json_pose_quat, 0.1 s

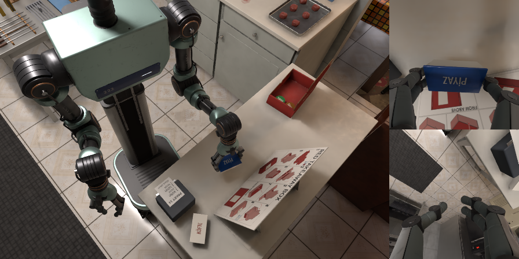R 398 -253 1031, 29 -12 -95, 49 87 4, 25, tips 0 -22 146, 12 21 147, -12 21 147. L 432 233 935, 21 -2 -98, 12 99 0, 91, tips 0 57 145, 12 -51 147, -12 -52 147. Base. Camera 744 -139 2024, -41 27 -87, 52 85 1
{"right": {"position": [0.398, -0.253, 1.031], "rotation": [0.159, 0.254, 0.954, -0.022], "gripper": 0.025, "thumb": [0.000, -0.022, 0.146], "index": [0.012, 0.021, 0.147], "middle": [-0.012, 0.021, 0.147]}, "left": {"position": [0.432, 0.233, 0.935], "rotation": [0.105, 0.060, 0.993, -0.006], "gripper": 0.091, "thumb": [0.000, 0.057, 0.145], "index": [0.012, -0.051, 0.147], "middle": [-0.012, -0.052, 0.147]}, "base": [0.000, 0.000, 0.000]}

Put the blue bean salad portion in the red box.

{"right": {"position": [0.398, -0.253, 1.032]}, "left": {"position": [0.432, 0.233, 0.966], "rotation": [0.104, 0.060, 0.993, -0.006], "gripper": 0.076, "thumb": [0.000, 0.043, 0.146], "index": [0.012, -0.040, 0.147], "middle": [-0.012, -0.040, 0.147]}}
